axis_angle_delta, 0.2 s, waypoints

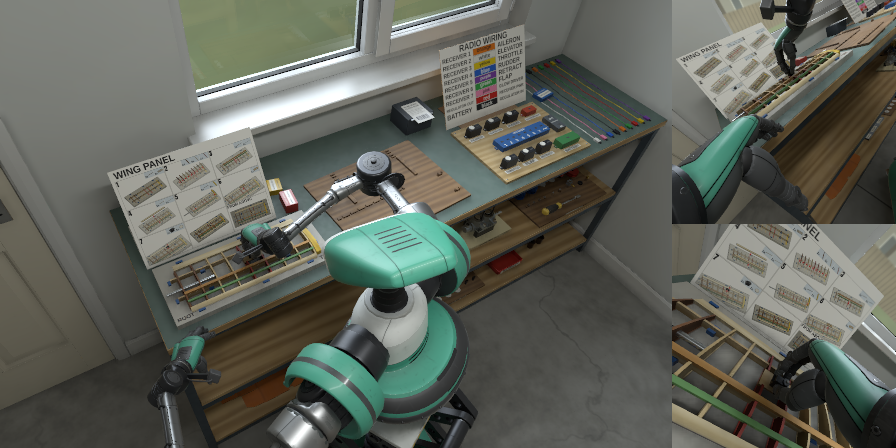R 530 -94 921, 18 -5 -98, 90 -39 18, 7, tips 15 35 124, 24 57 125, 7 56 125, -10 43 56, -22 42 51. L 423 205 873, -4 -35 -93, -62 74 -26, 96, tips 15 12 123, 21 -106 124, 4 -106 125, -13 -107 122, -28 -104 102. Base. Camera -158 571 2106, 35 -57 -75, -83 -56 4

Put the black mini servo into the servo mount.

right position: 0.1 -0.3 -0.7; rotation: 0.84 0.54 0.09 5.4; gripper: 0.0; thumb: 0.1 1.3 -0.4; index: -0.1 -0.6 -0.2; middle: -0.1 -0.7 -0.3; ring: 0.0 0.0 0.0; little: 0.1 -0.1 0.1
left position: 0.0 0.0 0.0; rotation: -0.84 0.54 -0.02 0.2
base: 0.0 0.0 0.0
